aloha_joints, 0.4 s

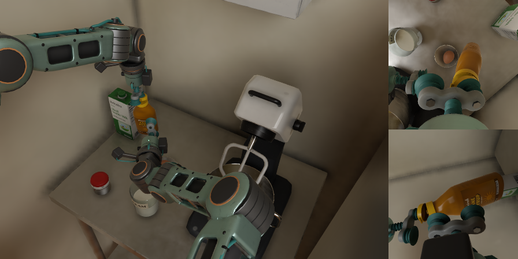R joints 99 -3 51 87 -14 54 22, 649 164 263, 84 53 -9, -4 -11 -99, 40. L joints 131 2 12 66 22 -64 -79, 672 226 336, 0 -1 -100, 91 41 -1, 0. Torso joints 830. Camera 128 -287 967, 60 35 -72, 52 -86 1
[2.280, 0.031, 0.202, 1.152, 0.380, -1.113, -1.385, 0.00, 1.731, -0.044, 0.887, 1.526, -0.245, 0.949, 0.390, 1.00, 0.830]

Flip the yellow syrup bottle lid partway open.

[2.230, 0.031, 0.124, 1.136, 0.262, -1.127, -1.571, 0.00, 1.916, 0.170, 1.102, 1.806, 0.252, 0.782, 0.507, 1.00, 0.830]
